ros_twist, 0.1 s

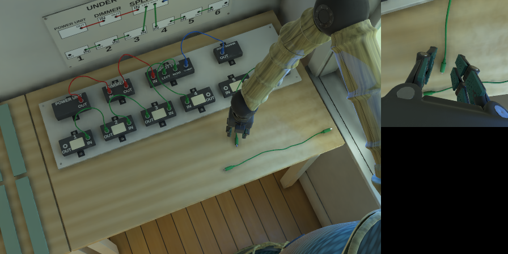R 612 -155 53, 0 0 -100, -63 -78 0, 40. Camera 224 287 1571, 30 -19 -94, -53 -85 0

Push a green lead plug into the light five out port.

twist: {linear: {x: -0.014, y: 0.001, z: -0.085}, angular: {x: 0.00, y: 0.01, z: 0.43}}
gripper: {position: 0.020}
